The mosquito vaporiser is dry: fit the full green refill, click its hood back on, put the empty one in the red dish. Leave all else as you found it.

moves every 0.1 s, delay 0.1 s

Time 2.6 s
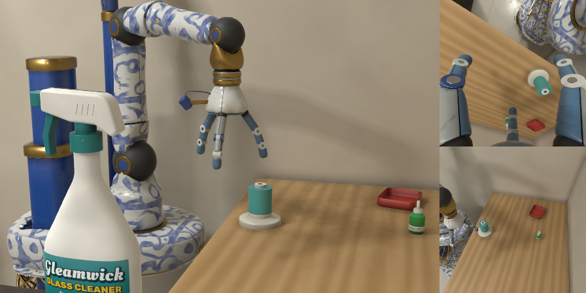C512 R503571551500600499526500597142t500418647i571541647m429541647e443505607

hold
R500498500
R500493500e500494500
R500487500e500487500
R500482500e500481500
R500478500e500479500
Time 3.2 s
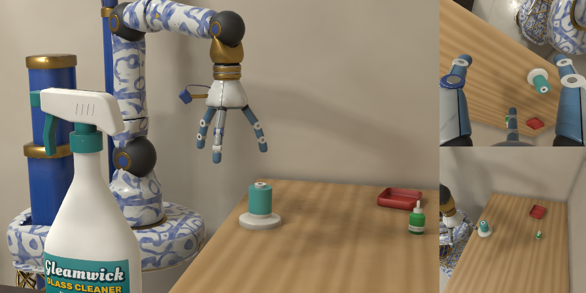C512 R503567552500600499526500597142t500418647i571541647m429541647e443502607

R500474500e500479500
R500476500e500480500
R500479500e500480500
R500480500e500480500
R500480500e500480500
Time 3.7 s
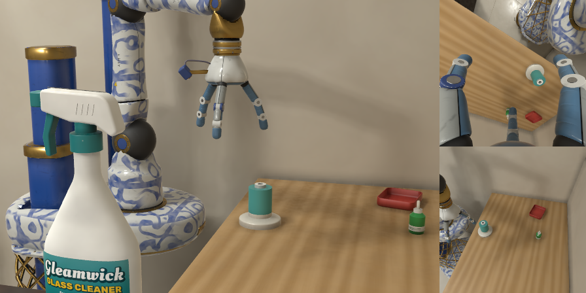C512 R502554552500600499526500597142t500418647i571541647m429541647e443491607

R500481500e500480500
R500481500e500480500
R500480500e500480500
R500479500e500480500
R500480500e500480500
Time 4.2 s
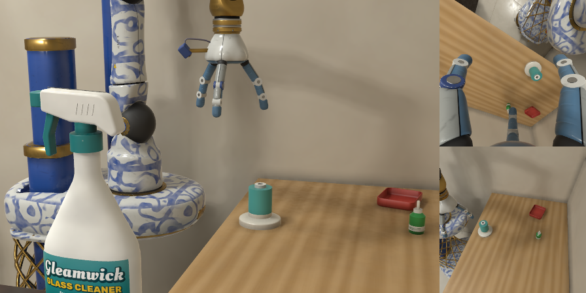C512 R503543552500600499526500597142t500418647i571541647m429541647e443480607

R500481500e500480500
R500481500e500480500
R500480500e500480500
R500481500e500480500
R500485500e500480500
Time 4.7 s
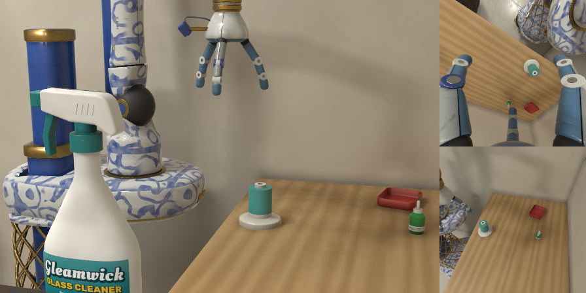C512 R503532552500600499526500597142t500418647i571541647m429541647e443469607

R500491500e500485500
hold
R500499500
hold
hold
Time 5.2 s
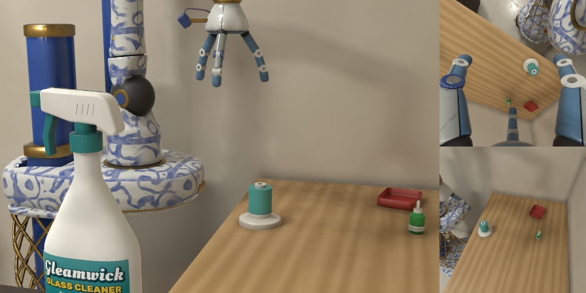C512 R503529552500600499526500597142t500418647i571541647m429541647e443463607

hold
B504500500
B514499501
B523498501
B525498501
B519499500
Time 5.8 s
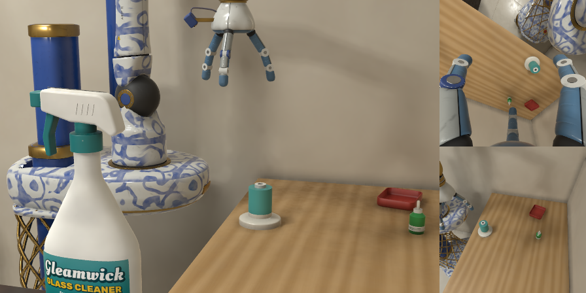C512 R506529551501600499525500597142t500418647i571541647m429541647e448463606

hold
hold
hold
hold
hold
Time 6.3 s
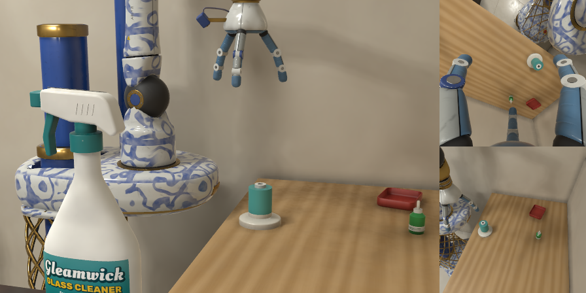C512 R512529549501600499525500597142t500418647i571541647m429541647e453463604

hold
R500502501
R502512508500499500500t500506500i495497500m505497500
R505524517500498500500t500512500i490494500m510494500
R507533524500497500500i490494500m510494500
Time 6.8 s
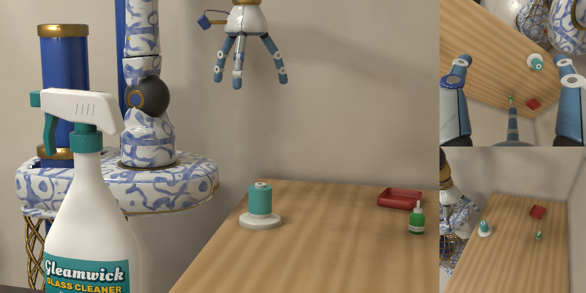C512 R513532550500600500525500597142t500419647i570540647m430540647e452463604

R507539528500496500500t500509499i491495499m509495499
R508541529500496500500t500506500i491495500m509495500
R508541530500497500500t500505500i492495500m508495500
R508542530500497500500t500506500i496498500m504498500
R507542529501496500500t500507500i497498500m503498500
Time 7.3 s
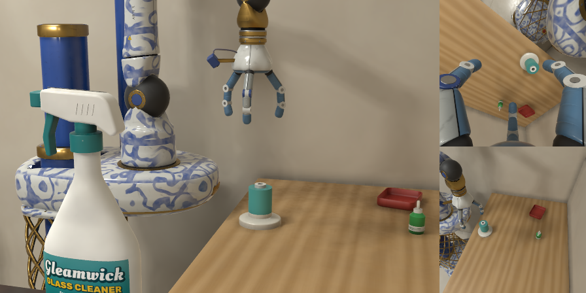C512 R517553565500600499519501598112t500434647i554531647m446531647e452463606

R507541529501496499500t500503501i490495500m510495500
R508541529500497499500t500497500i499499500m501499500
R508542529500497500500t500501500
R508541529500496500500
R507535525501497499500i502501500m498501500
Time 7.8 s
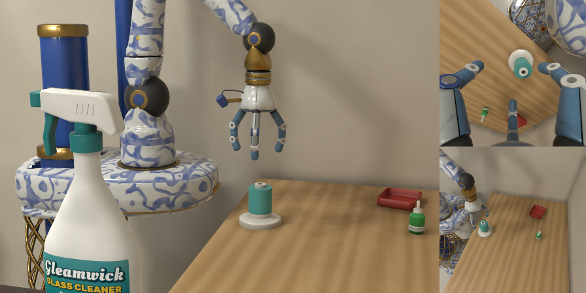C512 R521576581499600499512501599102t500437647i549528647m450528647e461464604

R505528520501497499500
R502516511
R501505504
hold
hold
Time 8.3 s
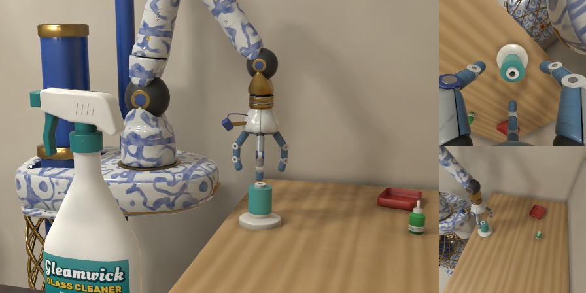C512 R523589590500600500508500600103t500440647i551529647m449529647e471465603

R501512499t500503500i498499500m502499500
R501525500t500509500i493496500m507496500
R501533500t500512500i490495500m510495500
R501534500i490495500m510495500
R501527500t500506500i490494500m510494500
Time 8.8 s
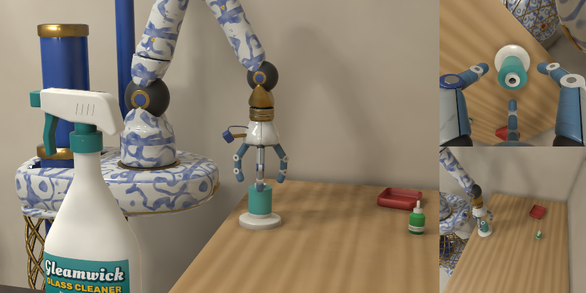C512 R524598590500600500508500600090t500448647i546526647m454526647e480468601

R501518500t500503500i496497500m504497500
R500508500t500504500i496497500m504497500
R499502500t500505500i497498500m503498500
Rt500505500
Rt500506499i492496498m508496498
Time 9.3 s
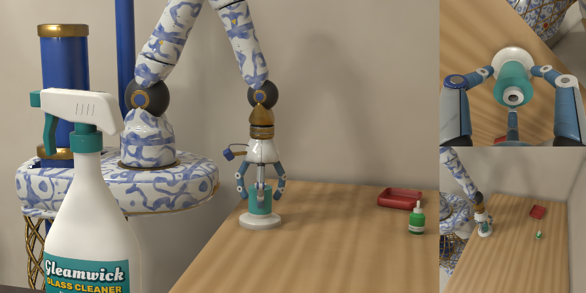C512 R524607590500600500508500600071t500456647i537521647m463521647e489471599

Rt500502500i498499500m502499500
Rt500506500i495498500m505498500
Ri496498500m504498500
Rt500505500i496498500m504498500
Rt500505500i500499500m504497500
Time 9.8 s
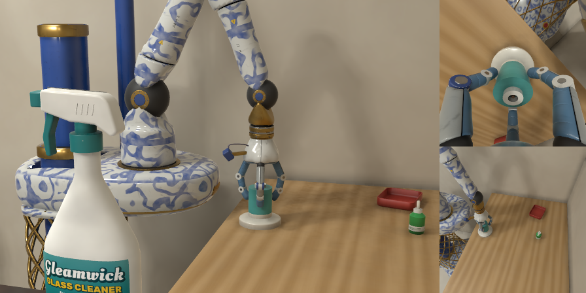C512 R524606590500600500508500600059t500462647i532519647m468519647e489471599

Rt500507498i492495498m508495498
Rt500517495i479488492m520488492
Rt500526489i467481483m531482483
Rt500527489i466481482m533481482
Rt500526489i468481483m532482483
Rm531482483
Rt500525490m531483484
Ri469481484m530483484
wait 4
R500498500
hold
hold
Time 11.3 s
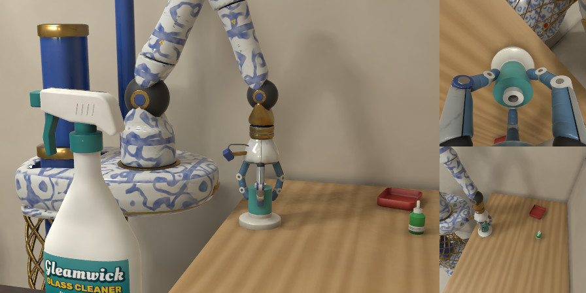C512 R524606590500600500508500600051t500467646i529518646m472517646e488471599

hold
R500485500
R500468500
R499455499
R499452494i471478484m529485486
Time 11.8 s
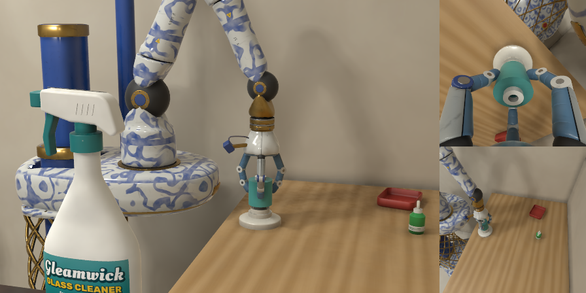C512 R524600590500600500508500600050t500467646i529519646m473516645e482468600

R495463479
R490479463t500525490i473475484m527486487
R488496453
R487511452
R489527461
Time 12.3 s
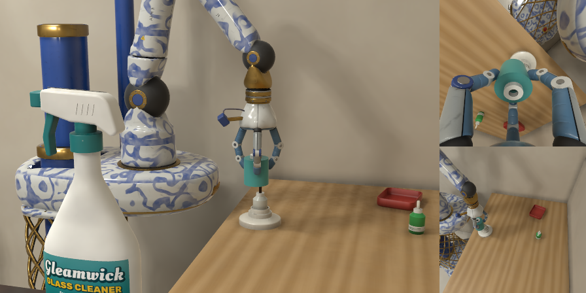C512 R520584576501600501508499600050t500466646i529520646m474516645e468465601

R493540472
R496548486i471475483m526486487
R498550496
R499542500
R500531501t500520493i477480489m520489491
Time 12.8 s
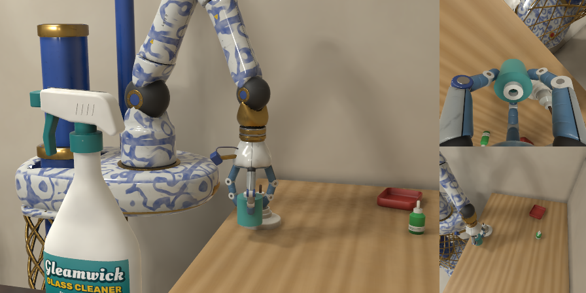C512 R517605563500600501508499600050t500466646i530519646m475516645e486472588

R500517501t500507498i492493498m507496498
R500506500t500499500i500501500m499500500
Ri500501500m499500500
Rt500498500i501501500m498501500
Rt500498500i501500500m498501500
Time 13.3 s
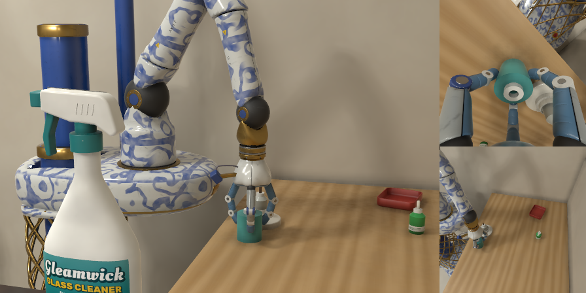C512 R517613563500600500508500600054t500464646i531521647m473517645e492476584

Rt500495500i505502500m493504500
Rt500492500i507502500m491505501
R500490500t500494500i505501500m492504501
R500475500t500497500
R500460501
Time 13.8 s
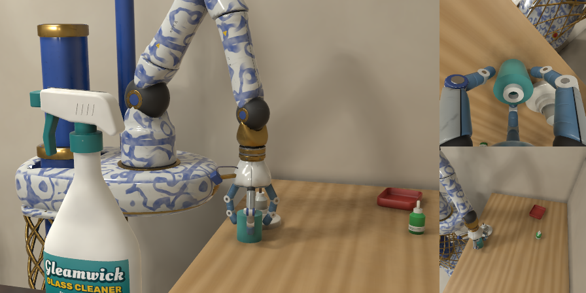C512 R517612563500600500508500600069t500457646i537522647m465521646e491476584

R500451502i500499500m500499500
R503455512t500506500i495497500m504497500
R508465528t500511500i491495500
R512479542i496497500
R514492549t500505500i496497500m504498500
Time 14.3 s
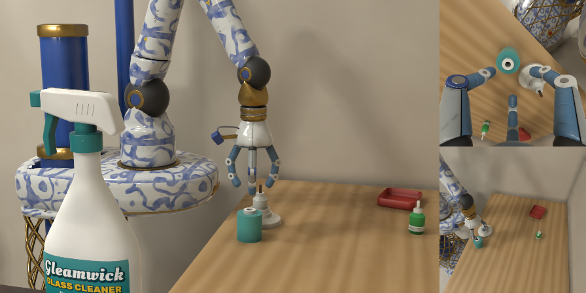C512 R518590569501600500508500600062t500461646i534520647m466520646e473466597

R513502545t500502500i497498500m504498500
R510509535t500499500i499500500m501499500
R505510521t500505499i494497498m505497499
R502505508t500501500i499499500m502499500
Rt500504499i495497499m505497499
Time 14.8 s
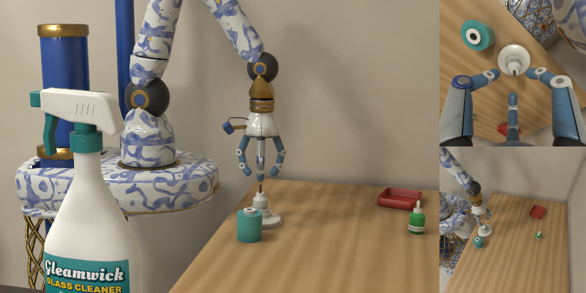C512 R524591589500600500508500600052t500467646i529517646m470518646e474466602

Rt500498501i501501501m500500501
hold
hold
R500512500t500499500i501500500
R500525500t500501500
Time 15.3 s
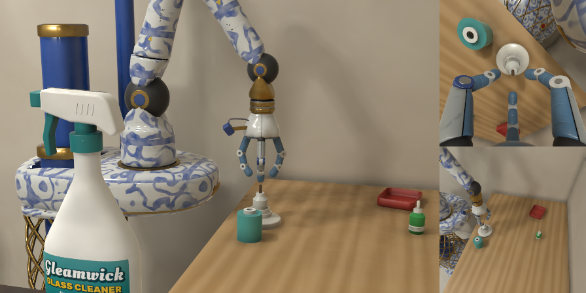C512 R524591590500600500508500600049t500468647i528516647m472516647e474466602

R500532500t500501500m501499500
R500532500t500503500i498499500m503498500e532512497
R499525500t500508500i493496500m508495500e526511499
R499516500t500512500i490494500m511494500e516508498
R499508500t500505500i495497500m502499499e507504498
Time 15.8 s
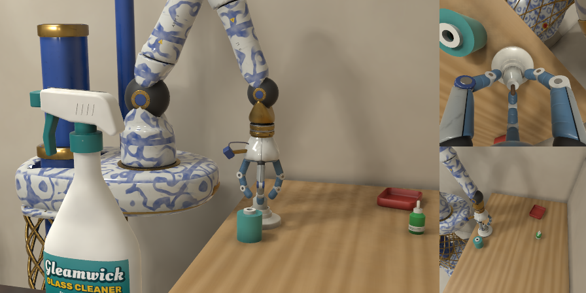C512 R524606590500600500508500600044t500471647i526515647m474515647e489471600

Rt500505498i494497498m506496497e502501499
Rt500507497i490495496m511494495
Rt500509496i489494495m513493495
Rt500507497i491495496m510495496
hold
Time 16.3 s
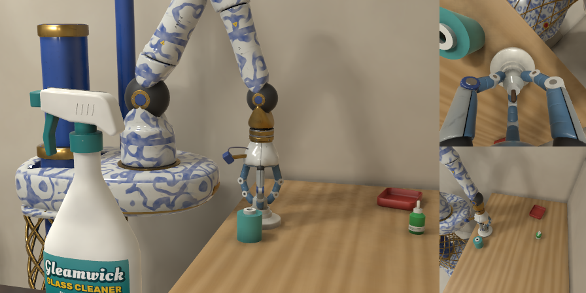C512 R524608590500600500508500600031t500477646i521512646m480512646e491472599

R500497500
R500484500m510494496
R503471501t500507497i490494495
R517470504t500508497i489494495m511494496
R533477508t500509497i488493495m512493495
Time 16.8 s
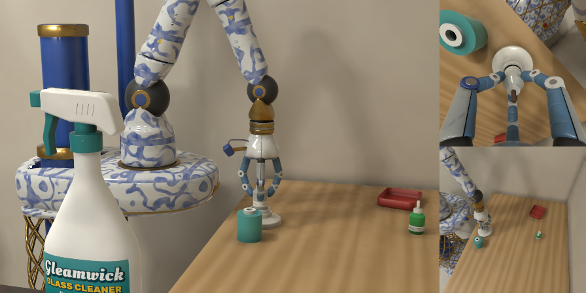C512 R524602590500600500508500600031t500477646i521512646m480512646e484469601

R546489511t500510496i487493494m513493494
R551499513
R552504514
R552505514
R553505514
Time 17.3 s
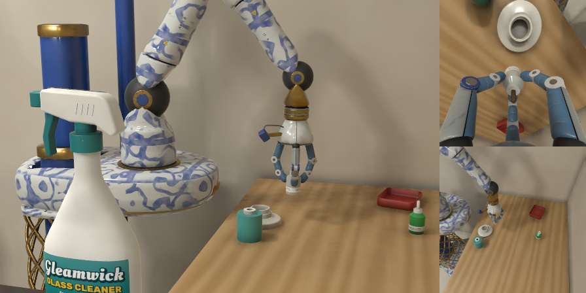C512 R548596596499600500508500600031t500477646i521512646m480511646e494474603

R551508513
R541521510
R528533507
R514534504
R504528501t500507497i490495496m509495496
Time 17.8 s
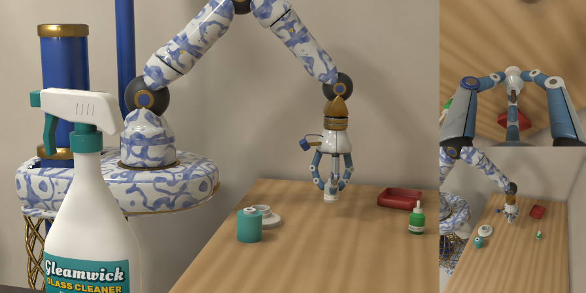C512 R571605602499600500508500600031t500477646i521512646m480511646e512487605

R500517499t500502499i497498499m503498499
R500507499t500499500i501500500m499500500
R499502500t500499500i501501500m499501500
Rt500498500i501501500m498501500
Rt500498500i502501500m498501500
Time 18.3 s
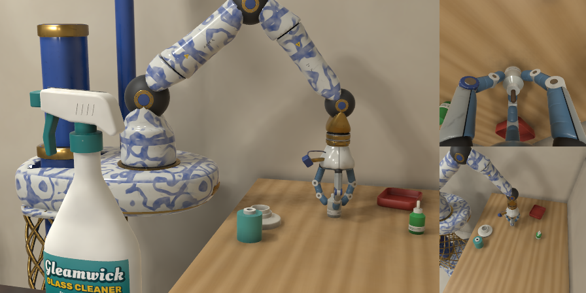C512 R572613603500600500508500600034t500476646i523512646m479512646e517492605

Rt500494500i505503500m495503500
Rt500494500i505503500m495503500
Rt500495500m495503500
R500498500
R500486500t500498500i501501500
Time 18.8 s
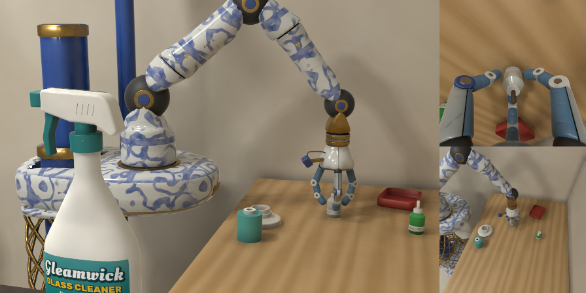C512 R572614603500600500508500600046t500469646i527515646m473515646e517492605

R501473499
R504463497
R510460493e487488502
R522470484499500500500e499499499
R533485477498500499500
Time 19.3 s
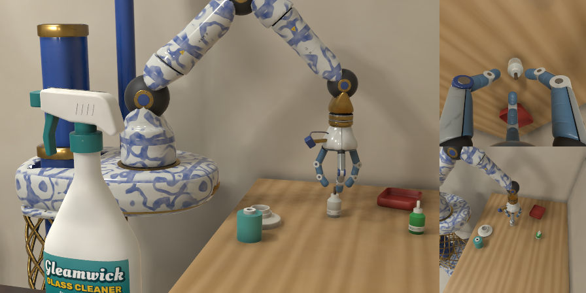C512 R574599601501600500508500600049t500467646i528516646m472516646e511486605

R539496472
R540500471499500498500
R540500471499500497500
R540500471
R540501471499500498500
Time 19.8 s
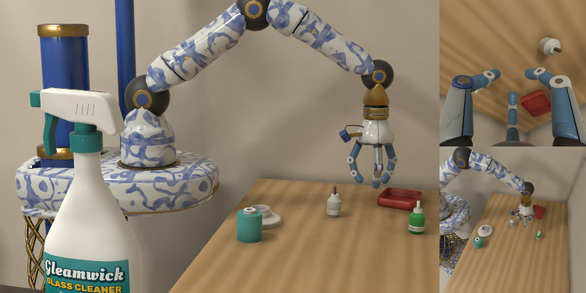C512 R594595587503600498508502600049t500467646i528516646m472516646e521497599

R539501472498500497500
R534501475
R527501480499500498500
R516501489
R506500497
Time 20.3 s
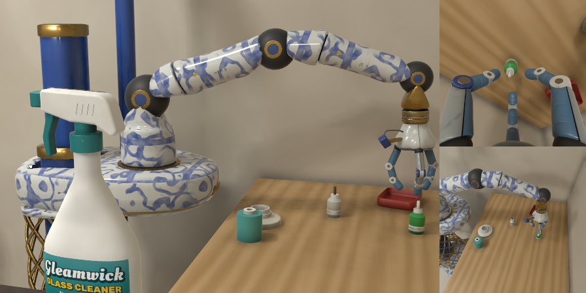C512 R613595573505600496508503600049t500467646i528516646m472516646e532520592

hold
hold
R501513500
R501526501t500503499i496498499m505498499
R501534502t500501500i499500500m501500500
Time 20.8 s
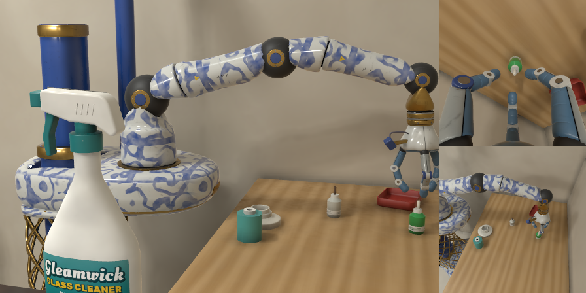C512 R615597573506600496508503600049t500467646i528516646m472516646e533523591

R501535502t500503500i496498499m504498499
R500528501t500500501i499500501m500500501
R500519500t500506501i495497501m505497501
R500509500t500511501i491495501m508495501
Rt500504499i496498499m504497499
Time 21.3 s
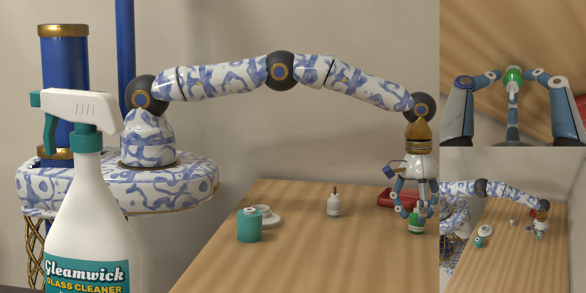C512 R615613573506600496508503600043t500470647i525515647m475515647e535531591

Rt500508497i490494496m510494496
Rt500509496i488492494m512493494
hold
Rt500509497
R500497500
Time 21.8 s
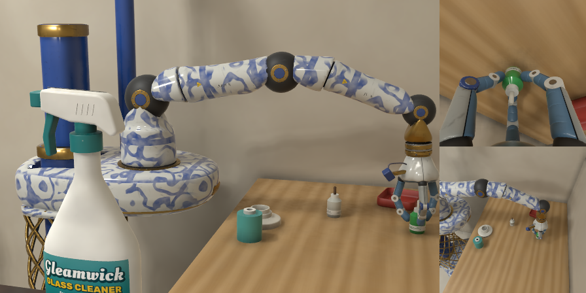C512 R616613573506600496508503600031t500476646i521512646m480511646e535531591

R500485500
R499472501
R491461502
R481458504
R468464506t500510496i487492494m513494495
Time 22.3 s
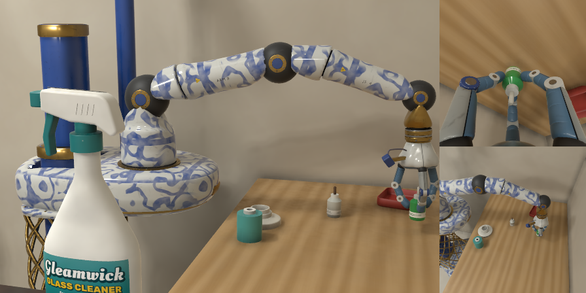C512 R614603574506600496508503600031t500476646i521512646m480511646e533523592

R459473508e471441511
R454478508e467446511
R452480508
R451486509
R450492510500500501500
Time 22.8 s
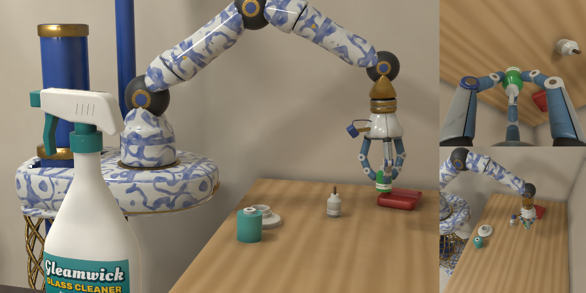C512 R593588577507600496508503600031t500476646i521512646m480511646e516492596

R449497510
R449499510
R449500509
R449500509
R449501510
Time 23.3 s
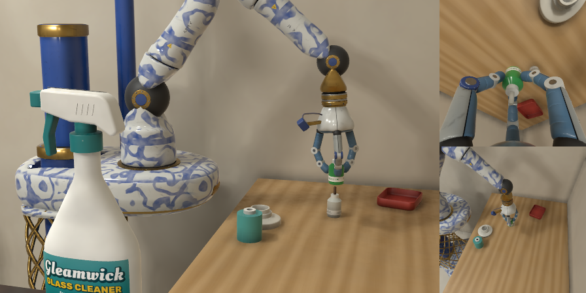C512 R565586582507600496508504600031t500476646i521512646m481511646e497476599

R450503510
R451507509
R451510509
R451513509
R455516509
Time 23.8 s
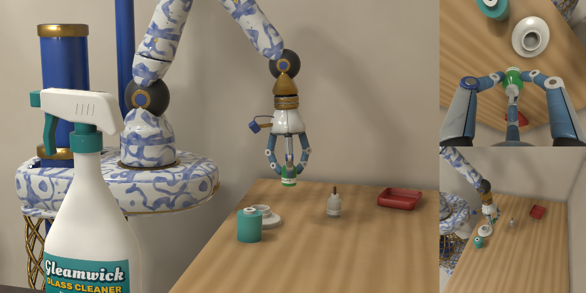C512 R538589587507600496508504600031t500476646i521512646m481511646e480467602

R469522506
R484525503
R495517500
R499506500
Ri487491494m512493494
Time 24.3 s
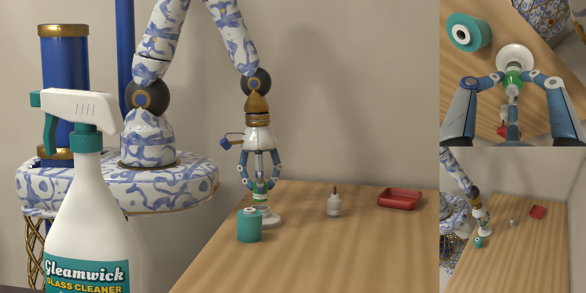C512 R524600590506600496508504600031t500476646i521512646m481511646e480467602

hold
hold
hold
R500503500
R500506499
R500509499
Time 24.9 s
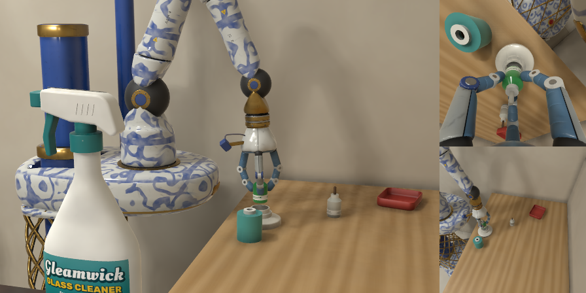C512 R524601590506600496508504600031t500476646i521512646m481511646e481468602

R499511500
R499511500
R500511500
R500510500
R500509500
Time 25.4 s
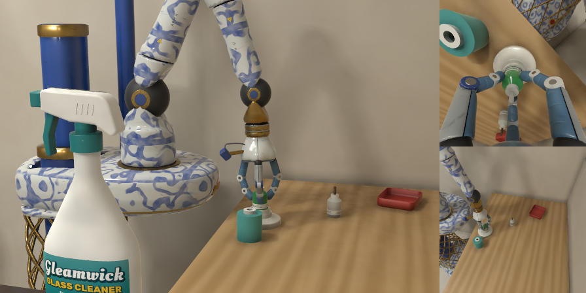C512 R524606590506600496508504600031t500476646i521512646m481511646e487470601

R499505500
hold
hold
hold
R500501500t500505498i493495497m506497497
